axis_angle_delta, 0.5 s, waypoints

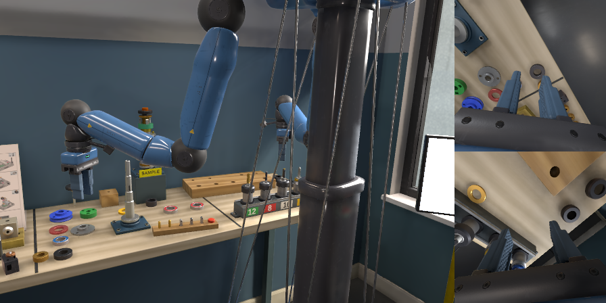R 382 -352 169, -1 1 -100, 67 -75 -1, 58. L 351 490 190, 0 -1 -100, -59 81 0, 30. Base. Camera -647 768 548, 76 -60 -24, -62 -79 2

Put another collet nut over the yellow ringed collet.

right position: 10.6 -10.2 -6.8; rotation: -0.01 -0.01 1.00 32.9
left position: 0.0 0.0 0.0
base: 0.0 0.0 0.0
